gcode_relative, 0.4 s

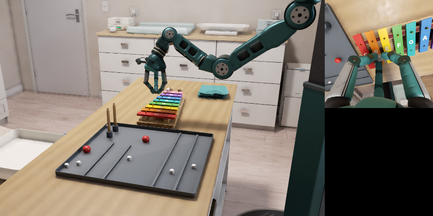R 466 393 922, 0 0 -100, -3 -100 0, 10, tips 0 -12 152, 13 7 152, -12 7 152. Base. Camera -761 1054 1366, 81 -46 -35, -49 -87 0

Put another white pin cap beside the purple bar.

G91 G1 X77.1 Y-67.1 Z-0.4 A0.0 B0.1 C-17.6 S0.0
